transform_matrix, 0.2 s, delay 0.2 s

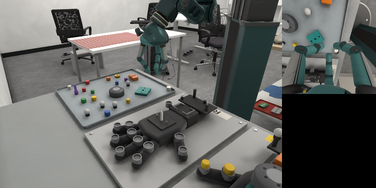R 247 187 85, 1 0 -100, -96 -27 -1, 27, tips 0 -22 153, 19 11 153, -19 11 153. Base. Camera 211 845 332, 12 -88 -47, -99 -12 -3
matrix: 0.274 -0.962 0.009 0.247 -0.962 -0.274 -0.004 0.187 0.006 -0.007 -1.000 0.085; gripper: 0.027; thumb: 0.000 -0.022 0.153; index: 0.019 0.011 0.153; middle: -0.019 0.011 0.153
base: 0.000 0.000 0.000

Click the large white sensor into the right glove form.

matrix: 0.346 -0.938 -0.002 0.204 -0.938 -0.346 0.001 0.204 -0.001 0.001 -1.000 0.062; gripper: 0.028
